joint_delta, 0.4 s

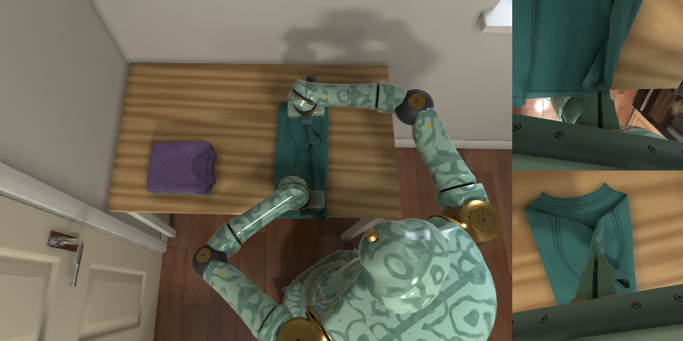R joints 105 21 -106 70 -122 103 -129, 606 -180 890, 2 -19 -98, -56 -81 15, 3. L joints 78 21 -87 111 109 -86 77, 349 -36 841, -24 -35 -90, -52 -74 43, 3. Torso joints 262. Base. Camera 224 242 2015, 27 -15 -95, -55 -83 -3

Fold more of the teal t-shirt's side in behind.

R454430493398496473490499 L450527530478506513429499 T501
